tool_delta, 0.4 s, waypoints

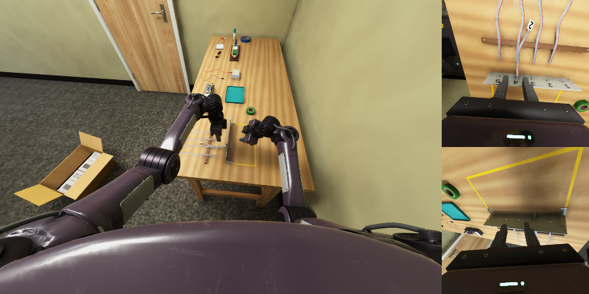R 115 607 469, -34 83 44, -30 35 -89, 35. L -9 609 467, 9 100 -1, 11 0 99, 30. Camera 729, 0 84 55, 100 0 0

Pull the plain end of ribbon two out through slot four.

R499559550490507481500 L500500500
